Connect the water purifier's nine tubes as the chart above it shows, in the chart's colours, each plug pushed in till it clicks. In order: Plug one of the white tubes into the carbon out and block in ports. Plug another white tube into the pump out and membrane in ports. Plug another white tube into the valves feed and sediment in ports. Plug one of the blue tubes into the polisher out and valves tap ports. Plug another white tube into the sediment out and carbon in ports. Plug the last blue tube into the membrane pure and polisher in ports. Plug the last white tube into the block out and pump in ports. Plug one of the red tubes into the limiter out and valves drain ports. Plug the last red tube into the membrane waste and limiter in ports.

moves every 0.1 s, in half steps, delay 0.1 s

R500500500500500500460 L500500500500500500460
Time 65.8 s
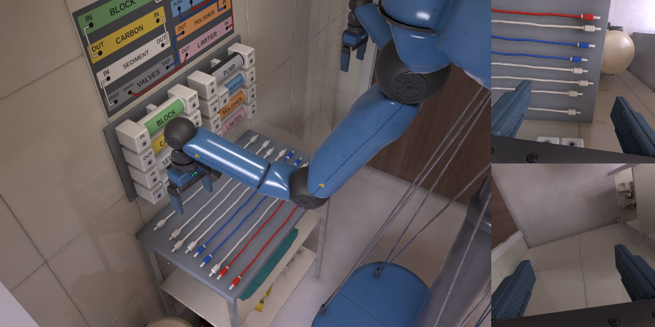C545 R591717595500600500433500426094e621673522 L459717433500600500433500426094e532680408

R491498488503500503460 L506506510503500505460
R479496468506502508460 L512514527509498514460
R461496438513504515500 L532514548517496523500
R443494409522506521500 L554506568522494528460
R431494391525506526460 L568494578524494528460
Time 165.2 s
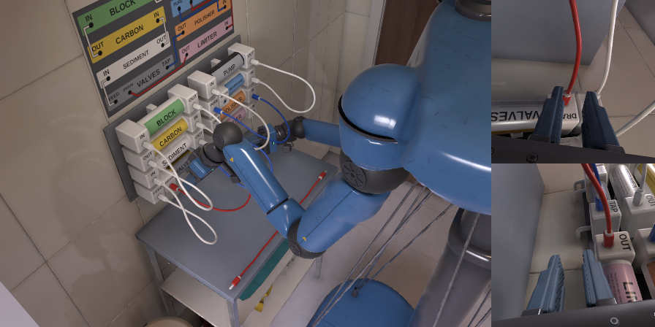C545 R489750513406513469490401491025e597710477 L455726451445583503460476412025e535710392

R566546501524540469500 L552526446507460497500
R567536501520540466500 L551528450507460497500
R566530501518540465500 L547530456507460497500
R558524497514536466500 L540530462505464497500
R550518497511532470500 L532530467504468499500
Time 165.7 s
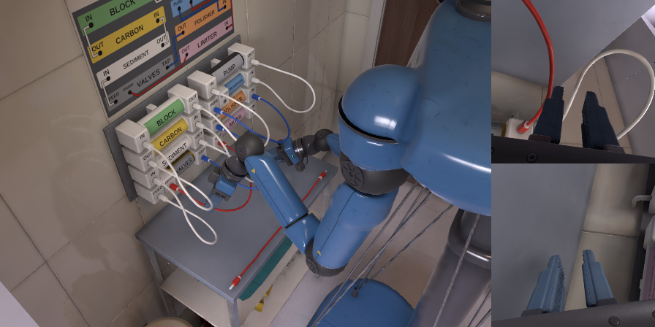C545 R505761514410542506457411482025e615714458 L468732438448585490492483402025e542712384

R546514496509530471500 L527530471504472499500
R546510496507528471500 L525530473504472499500
R548508497505528470500 L523532472504470501500
R552508496503532468500 L523534472506470501500
R561506494500536463500 L524540469506466501500
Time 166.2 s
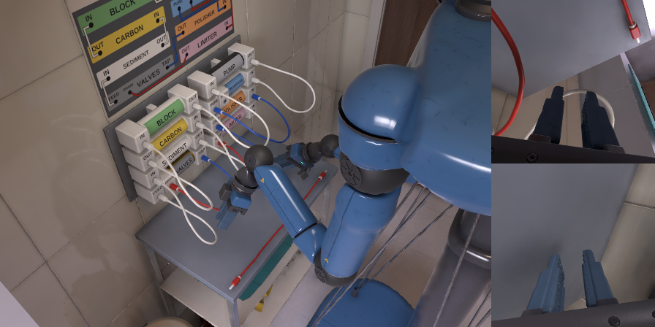C545 R520764512433566535428431493025e627713451 L476742429453585478524488404025e547714378

R565504493499538459500 L521544462506462501500
R569506494497540458500 L520544457506462501500
R568506491494540457500 L518546457505462503500
R569506487489540458500 L514546456505462503500
R568506483487538460500 L514544456503464503500
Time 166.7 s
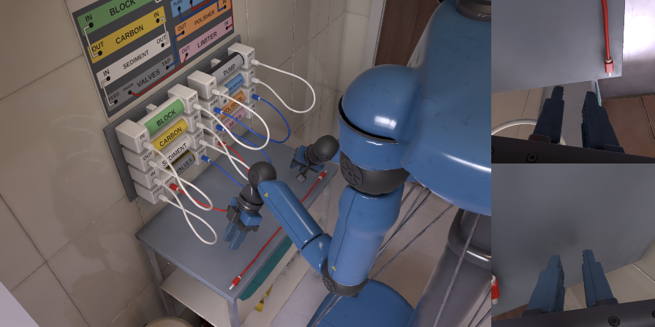C545 R536765510473583549411459521025e627713454 L481753420460586468554494416025e550714373

R566506482484536461500 L514542458503464505500
R557504483483532465500 L513538462503468505500
R547504484484528472500 L511532470503474503500
R536504488486520480500 L507524477501482502500
R524502493491514488500 L506516485501488502500
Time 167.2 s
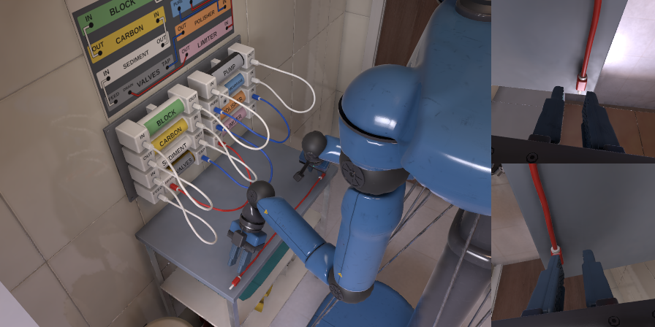C545 R553766506518590539416494553025e618714457 L485765408469586459579499438025e553714369

R514502495494508492500 L504508491502492500500
hold
R500500498499500498500
hold
hold
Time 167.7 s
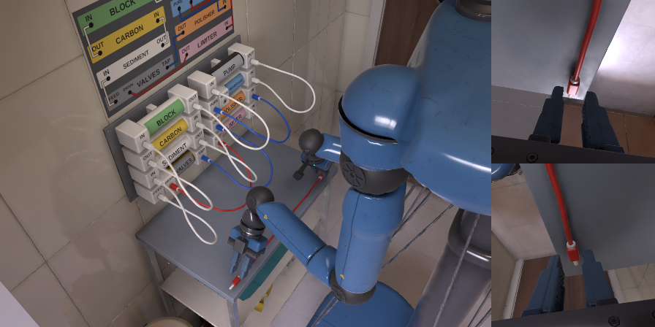C545 R556767505524591534418500558025e617714458 L486766406471586458582500442025e553714369

R504512507 L495512497
R509524512 L490524491500500502500
R508526508 L494526492
R503520503 L499520498
R500514500 L500514500
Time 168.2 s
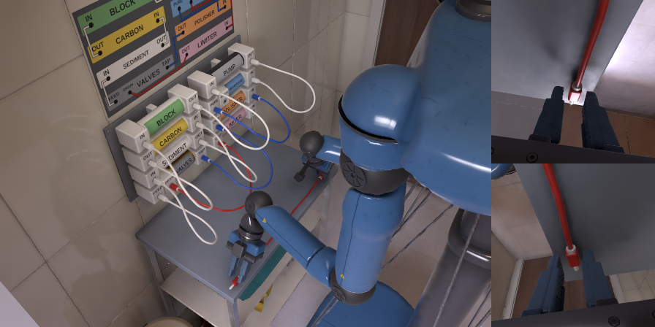C545 R557771507525591534418500558025e617714457 L485771405470586458582500442025e553714369

hold
R500502500 L500502500
R500500500
hold
hold
R500500500500500500475 L500500500500500500475
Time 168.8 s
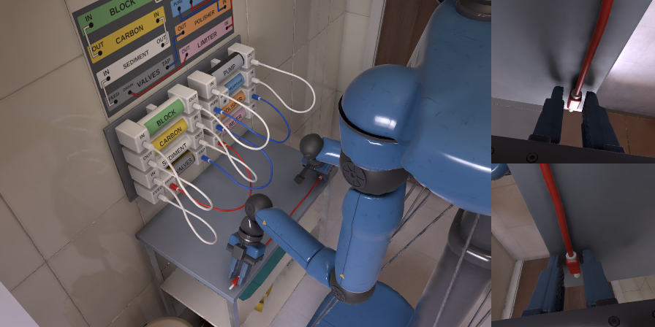C545 R557773507524591534418500558025e617714457 L484772405470586458581500442025e553714369

hold
hold
hold
hold
hold
R500486502502500500500 L502486500500502500500
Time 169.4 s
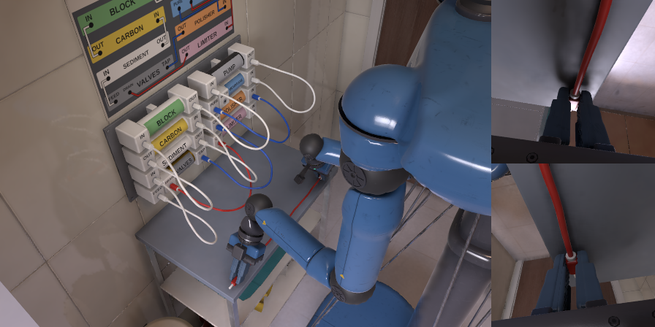C545 R557773507524591534418500558013e617714457 L484773405470586458581500442013e553714369

R501464506501498502500 L505462503500504500500
R496448524504488507500 L517436516501516502500
R491438555510476517500 L533412536505532505500
R487444575515466524500 L549402555508546508500
R482458578516460528500 L556404567513552507500
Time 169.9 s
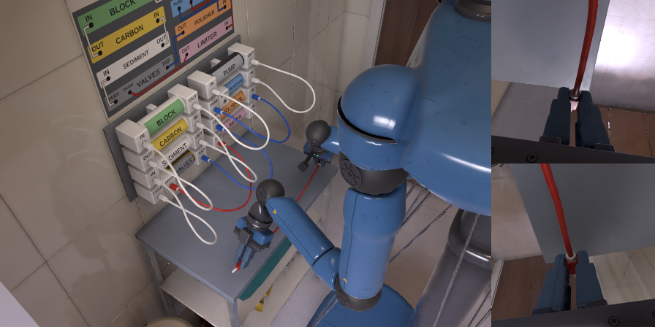C545 R555760518507590543411487543013e621714455 L491754413458586470566506425013e556713363

R477470571514460530500 L561412574513554505500
R471478563511460531500 L563418582513554505500
R465486551507458532500 L561424590512554503500
R461488542504458534500 L559428598513554499500
R459488534502460535500 L557434606513554499500
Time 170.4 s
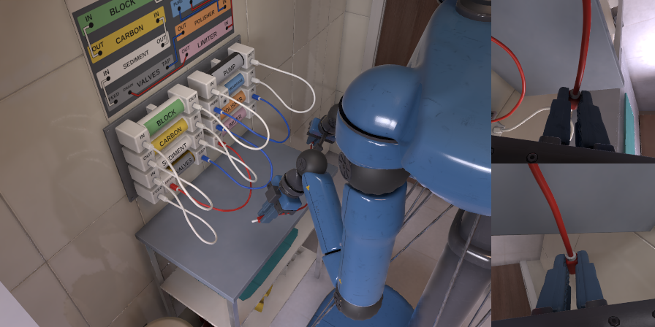C545 R547754533463582544410457505013e623713449 L508731436448586506520519404013e553713362

R457484525498460534500 L555436609511552498500
R457482519497460532500 L549440614509550498500
R458480515495462532500 L540442620508548500500
R458476511493462531500 L527444621503544503500
R457472506489462530500 L516446623499540504500
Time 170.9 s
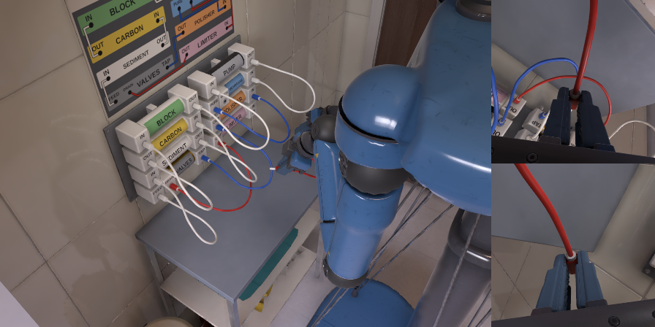C545 R535749538428566520431431477013e615714456 L520715468457584533476525406013e550713384

R456470504487462528500 L502450622494536507500
R454466504485462527500 L487454618489532512500
R451462501483460527500 L465458613479528518500
R451460501481460526500 L442466606470522522500
R449458500480462524500 L421472591465516525500
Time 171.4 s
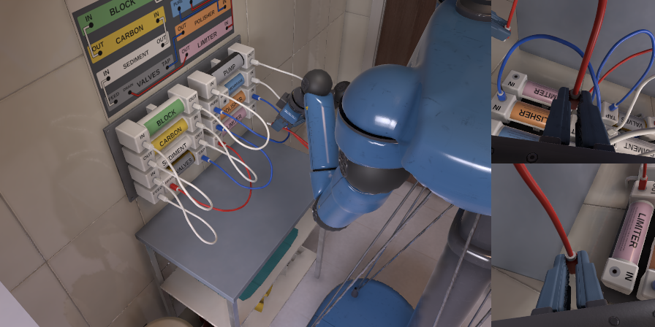C545 R522739539412544481463413468013e606712477 L513703500456584531448504415013e546701418

R449458500481464520500 L408478569461512526500
R452464501484470515500 L409484548464508522500
R458474505488480509500 L420490533472504516500
R468484507493488504500 L440494521481502510500
R477490509498494501500 L462496514
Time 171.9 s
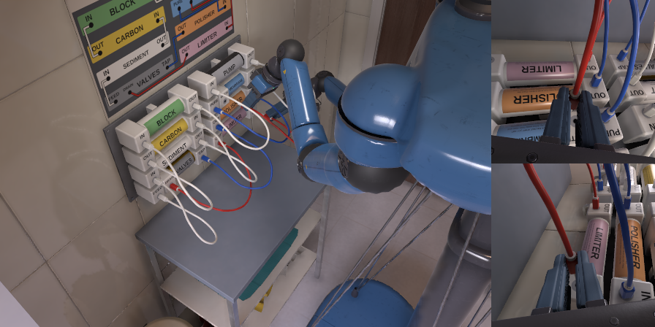C545 R510731540415529455482405474013e595704496 L491699513444582509444471422013e539685436

R486494507498498501500 L478498507498500501500
R493498503
hold
L500500500
hold
R497504505 L494498499
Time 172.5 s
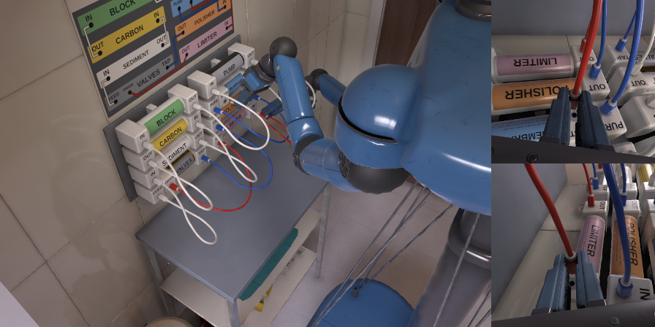C545 R508731541416528454482405475013e594702498 L488699514443582509444469423013e537683438

R493514513 L482496496500500502500
R488514516 L478496499
R482506516 L478498507
R480500514 L479500511
R480498514 L480500514502500500500
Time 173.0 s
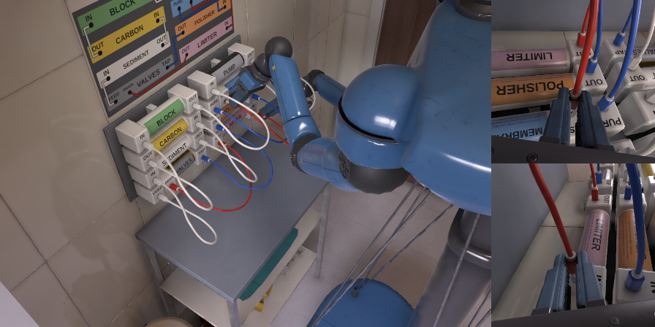C545 R504733545416527454483405475013e590698503 L483699515442581508445469423013e535681439

R475500519 L475500519
R465500527 L465500527
R467500525 L465500525
R475500521 L473500520
R482500514 L480500516
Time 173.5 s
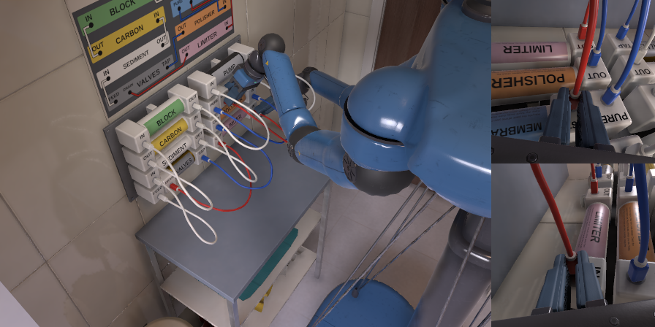C545 R501733547417528452482405475013e586692510 L481698517444582507445469423013e532677441

R495500505 L492500506
R500500500 L500500502
L498500501
hold
R495500503
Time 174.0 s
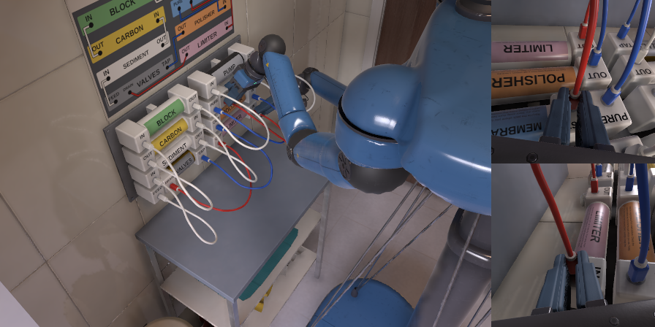C545 R501733547416528453482405475013e588696507 L481699517443582508445469423013e533679440

hold
R498502501500500500500 L498502501500500500500 B500500500
hold
hold
hold
R498502501500500500515 L498502501500500500515
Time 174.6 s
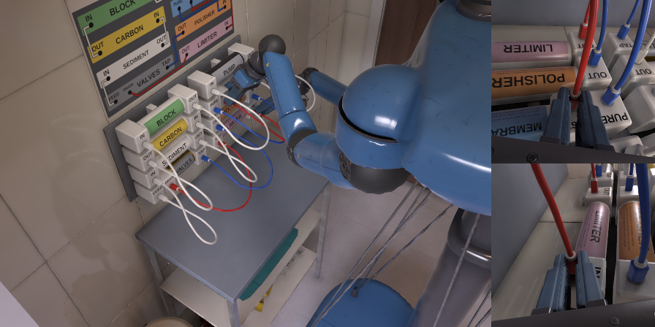C545 R501733547416527453483405475013e588696507 L481699517443582508445469423013e533679440

hold
hold
hold
hold
hold
R507496504 L507490497
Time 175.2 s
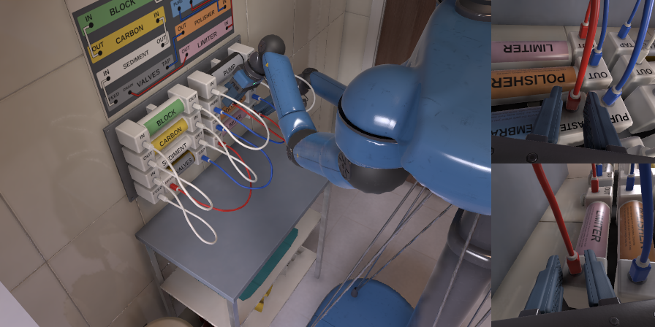C545 R501733547416527453483405475028e587695507 L480699517443582508445469423028e533679440

R525490514502502499500 L517472496501500502500
R552486524505504497500 L531450491505502505500
R578488526512506494500 L546424472510506509500
R589496523521510490500 L549416450515510514500
R582506511530512486500 L532434423521510517500
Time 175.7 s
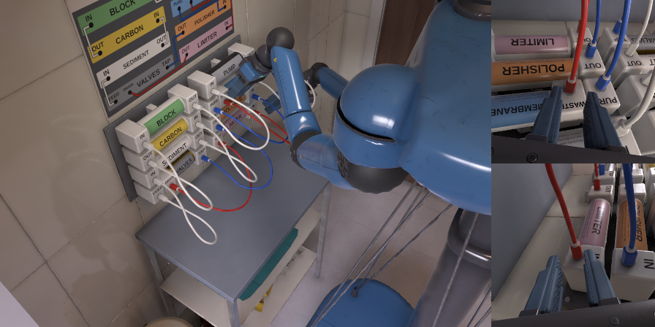C545 R514731553415534459478407469028e596701503 L488686513439578515443471423028e538684437

R570512500535512483500 L518456404523508516500
R559516495537512484500 L506474388522504513500
R552518496536512486500 L499486383520502513500
R552518498533512489500 L498490385518502510500
R548514499529510490500 L498490393515500508500
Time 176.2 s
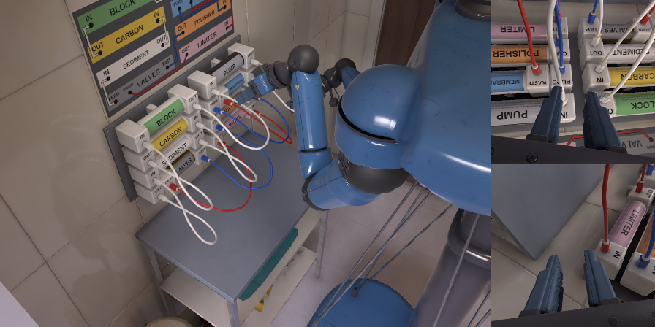C545 R532735553418555484461426445028e606710485 L492676485431564534442479421028e543703414

R539510499525508491500 L501492410511500507500
R531508499520506492500 L500496430509500506500
R521506499514504495500 L497498452507498504500
R511504498507502497500 L498498473
R504504501504500499500 L498500489
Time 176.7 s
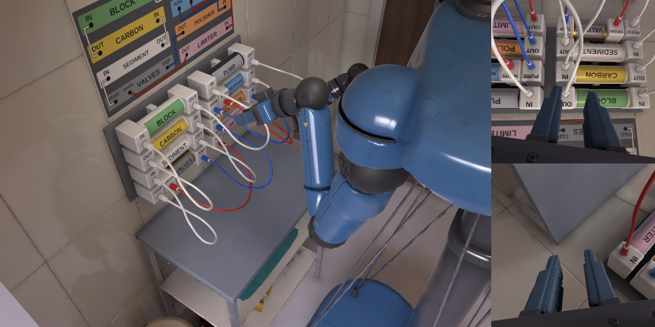C545 R541737553421562500453440435028e609712476 L492675465428557540442485420028e544709400

L500500498
hold
hold
hold
hold
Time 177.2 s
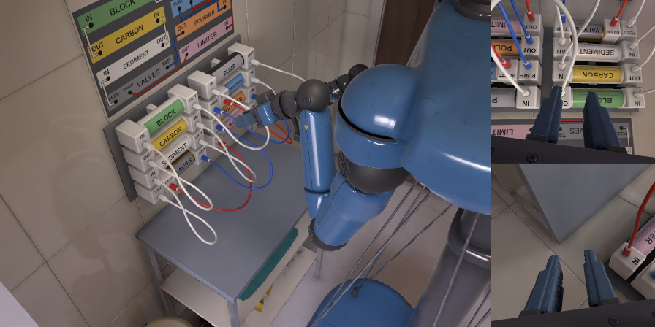C545 R542738553421562501453441434028e609712476 L492675464428557540443484420028e544709400

hold
hold
hold
hold
hold
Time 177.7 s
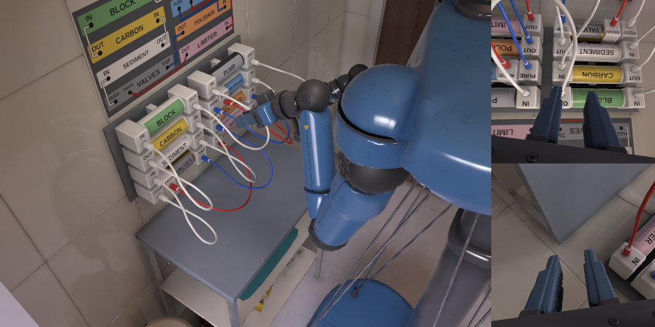C545 R542738553421562501453441434028e609712476 L492675464428557540443484420028e544709400

hold
hold
hold
hold
hold
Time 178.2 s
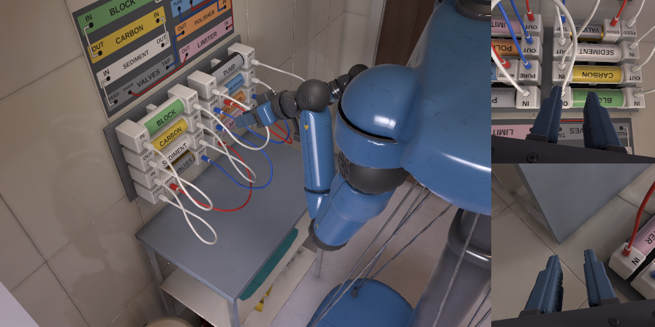C545 R542738553421562501453441434028e609712476 L492675464428557540443484420028e544709400

done
